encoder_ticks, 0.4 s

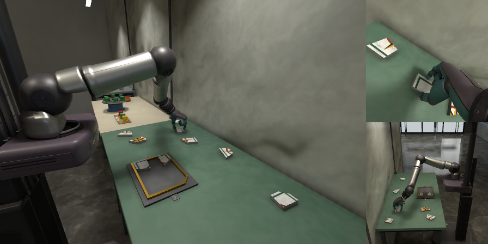R joints -7 76 54 85 66 -59 -75, 564 346 23, 2 0 -100, 100 0 2, 24, tips 15 20 125, 15 74 125, 6 43 70, -10 40 61, -21 39 56. Torso joints 777. Base. Camera 259 -557 425, 32 88 -35, 94 -34 0
1972,2908,2664,3012,2796,1374,1197,24,15,20,125,15,74,125,6,43,70,-10,40,61,-21,39,56,777,0,0,2048

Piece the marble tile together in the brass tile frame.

1997,2859,2693,3084,2861,1239,1336,9,16,41,120,18,53,120,6,43,65,-10,40,58,-21,40,52,778,0,0,2048
